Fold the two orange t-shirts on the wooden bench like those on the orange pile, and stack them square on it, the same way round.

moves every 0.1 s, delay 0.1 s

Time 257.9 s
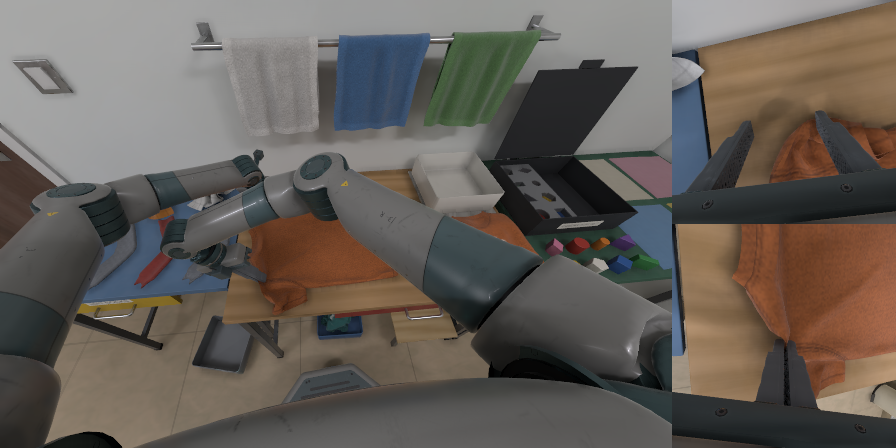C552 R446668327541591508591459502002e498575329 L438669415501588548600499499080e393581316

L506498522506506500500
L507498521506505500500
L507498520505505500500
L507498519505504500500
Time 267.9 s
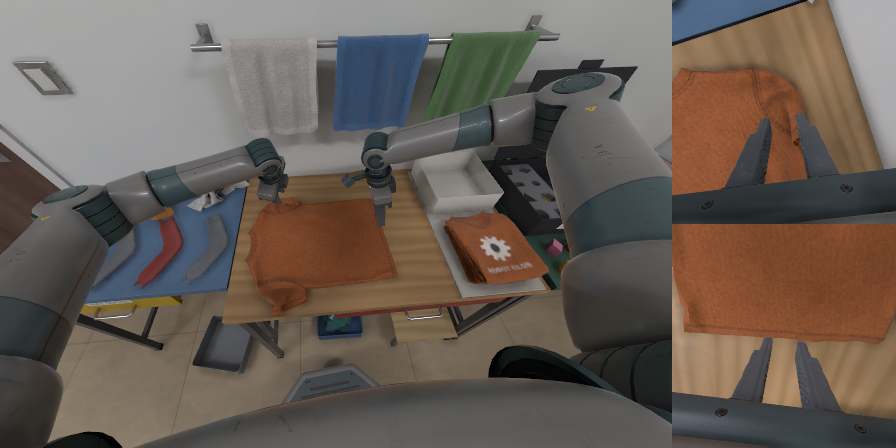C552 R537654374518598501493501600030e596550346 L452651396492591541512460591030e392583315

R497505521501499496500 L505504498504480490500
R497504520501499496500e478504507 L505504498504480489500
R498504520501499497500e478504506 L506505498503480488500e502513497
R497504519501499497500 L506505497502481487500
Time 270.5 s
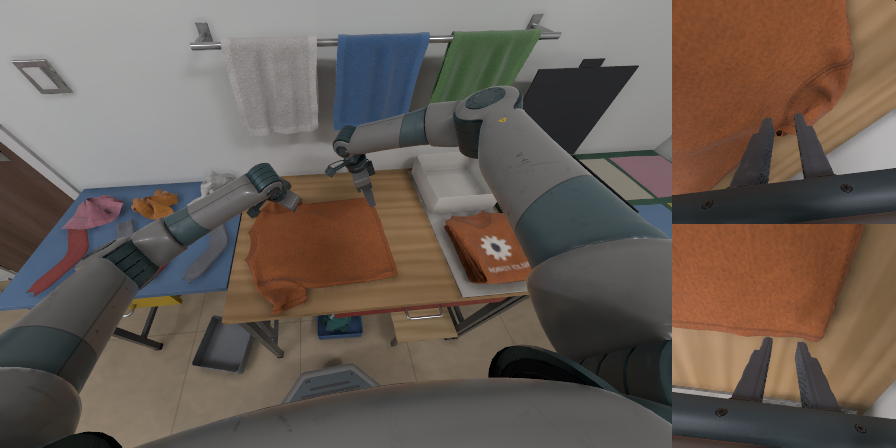C552 R534660400536593504489500599030e570557351 L460660395506587548413480546027e394606304

R500500503500500499500 L501502499501493495500
R500501506500500497500 L502505499501487491500
R499502508500500496500 L503508498501482487500
R498502508501499496500 L502508499502481486500
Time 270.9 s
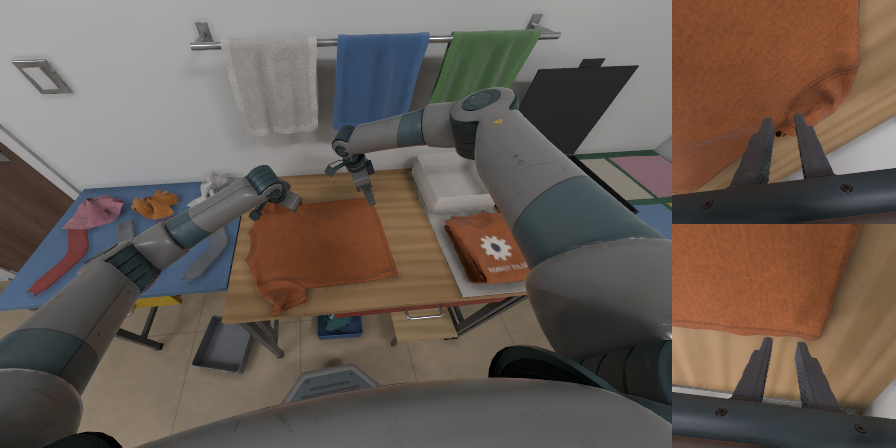C552 R534660402539592504490500599030e567559352 L461662395507587549407488535027e395610302

R498501508501499496500 L501508499502482488500
R499500507501499496500 L501509499502485490500
R500500506501499496500 L501510500502489494500
R500500505501499496500 L499512502501492497500e506506498
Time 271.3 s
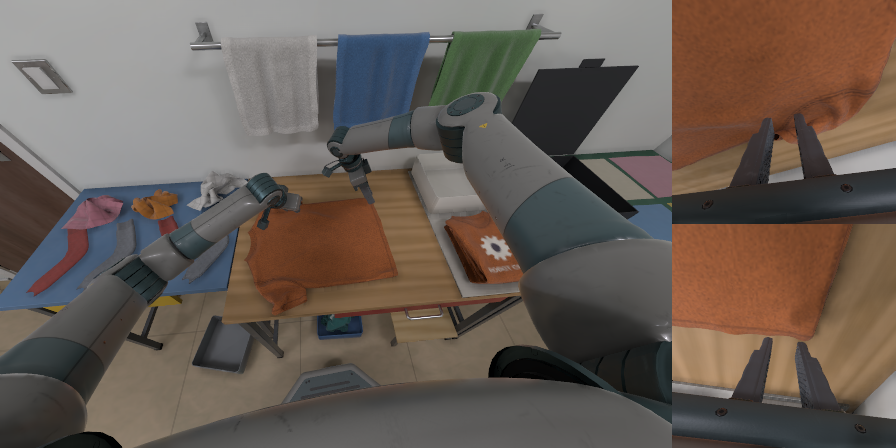C552 R534661405543590505488500599030e562560352 L461666395508584553401500515027e397616298

R500500504500499496500 L498511503501494500500e507504500
R499500503500500496500 L497508505501496500500
R500500502500500496500 L497505506
R500500502501500496500 L496503507501499500500
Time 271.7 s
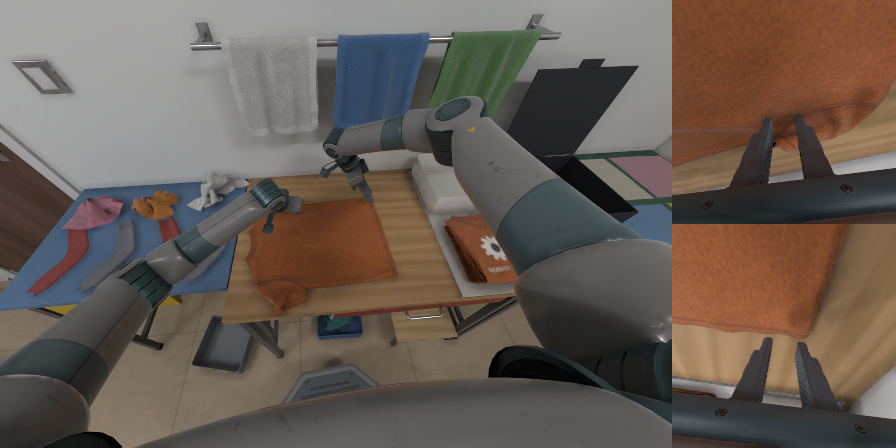C552 R533662407548588505488501599030e558562352 L460669397506584554401500511027e398617298

R500499501501499497500 L495500509501500500500
R500499500 L494500511501501500500
L493499514
L493499516501501500500
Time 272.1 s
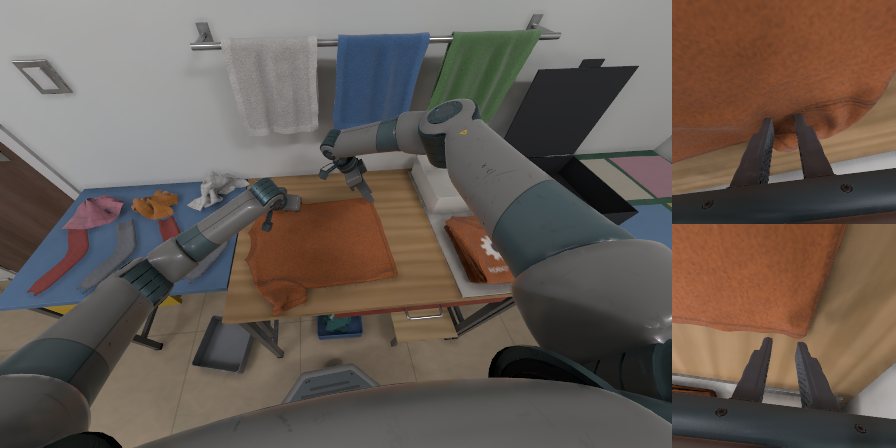C552 R533662407549587506487500599030e556563352 L458669400506584554401500511027e399616299

L491499517501501500500
L491499518501502500500
L489499518501502500500
L489499518501503500497
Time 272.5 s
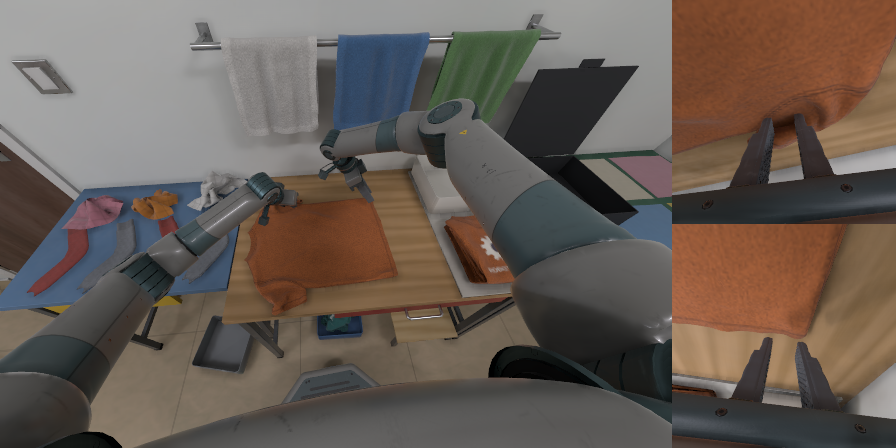C552 R533662407549587506487500599030e556563351 L455669408507583555401500514027e399614301

L488499519501503500496
L486499521501505500500
L485498523501505500503
L483498524501505500500
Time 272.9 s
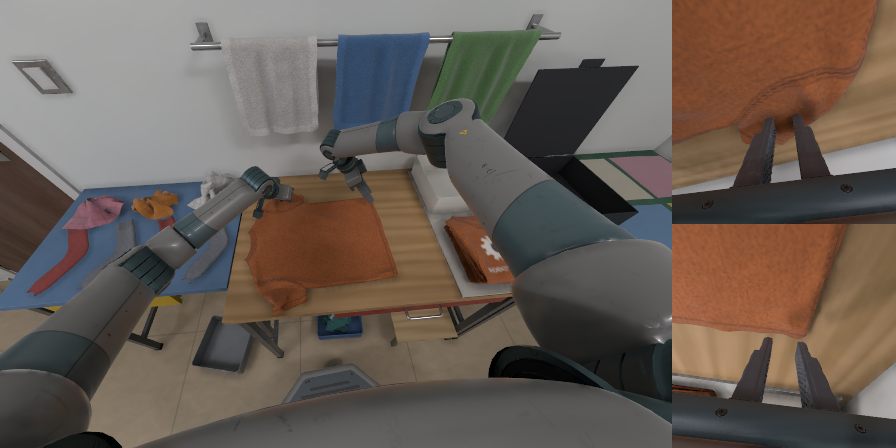C552 R533662407549587506487500599030e556563351 L450669415511583555402500519026e400611304

L484498522501505500500
L485499519501506500500
L488498516501506500500
L491497511501505500500
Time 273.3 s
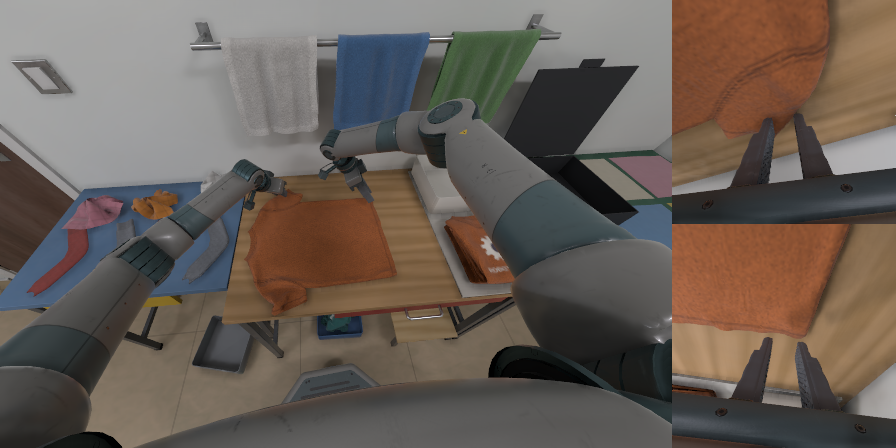C552 R533662407549587506487500599030e556563351 L445669422514582555403500525026e401608307

L493493507501505500500
L495488504501505500500e497489506
L496483502501505500503
L497480501500505500500
